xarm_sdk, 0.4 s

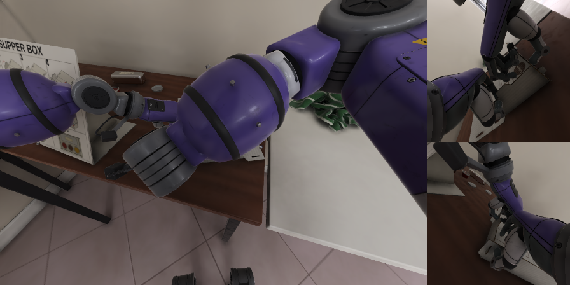R 446 64 850, 21 0 -98, 98 0 21, 18, tips 16 23 107, 17 70 107, 6 43 74, -10 40 66. L 536 78 850, 34 -14 -93, -7 98 -17, 0, tips 17 -34 107, 20 -48 105, 6 -45 63, -10 -44 55. Base. Head -5 50. Camera 196 -7 1175, 64 -6 -77, -9 -100 0
right.set_servo_cartesian([446.3, 64.4, 849.9, 167.9, 0.0, 89.7])
right.set_gripper_position(161)
right.move_thumb(16.1, 23.3, 106.8)
right.move_index(17.0, 69.6, 107.4)
right.move_middle(6.3, 43.4, 74.3)
right.move_ring(-9.8, 40.4, 66.3)
left.set_servo_cartesian([536.1, 78.5, 849.6, -169.5, 18.9, -172.2])
left.set_gripper_position(0)
left.move_thumb(16.9, -34.4, 106.6)
left.move_index(20.0, -47.8, 105.3)
left.move_middle(6.3, -45.2, 62.5)
left.move_ring(-9.9, -43.6, 55.4)
base.move(0.0, 0.0, 0.0)
head.move(-5.0, 49.9)

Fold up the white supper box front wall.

right.set_servo_cartesian([436.2, 65.1, 851.2, 168.0, 0.0, 89.6])
right.set_gripper_position(130)
right.move_thumb(17.7, 25.9, 105.5)
right.move_middle(6.3, 43.4, 74.4)
right.move_ring(-9.9, 39.7, 66.1)
left.set_servo_cartesian([534.4, 78.9, 845.5, -169.6, 18.7, -172.4])
left.move_thumb(21.0, -41.6, 103.3)
left.move_index(23.0, -36.8, 97.3)
left.move_middle(6.2, -44.9, 63.0)
base.move(0.0, 0.1, 0.0)
